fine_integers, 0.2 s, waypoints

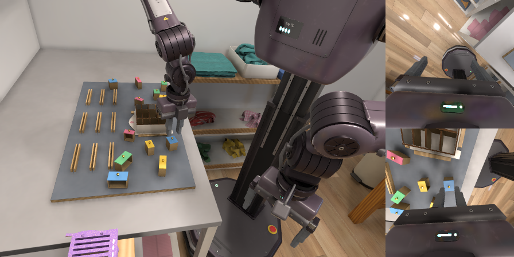R 339 -200 87, 0 0 -100, -94 33 0, 24. L 407 177 111, 0 0 -100, 0 -100 0, 110. Base. Camera 771 192 564, -63 -47 -62, -67 73 14
33879,-20020,8656,18175,-25597,-19,2395,40680,17710,11058,31408,9,-37,11000,0,0,0

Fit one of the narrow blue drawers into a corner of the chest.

33944,-20220,7499,18175,-25594,-14,2395,40638,17700,11084,31404,17,-22,11000,6,17,10
